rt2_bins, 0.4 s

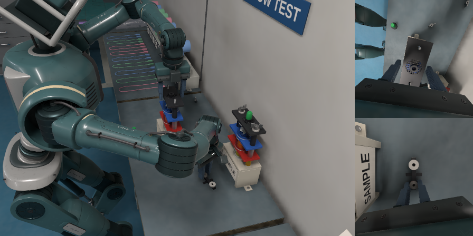R 470 -192 18, 0 0 -100, -89 -45 0, 20. L 398 1 234, 0 5 -100, 100 0 0, 66. Base. Camera 159 -887 790, 23 78 -58, 96 -27 3

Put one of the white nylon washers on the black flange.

0 127 130 153 128 128 128 226 133 135 148 128 128 128 102 128 128 128
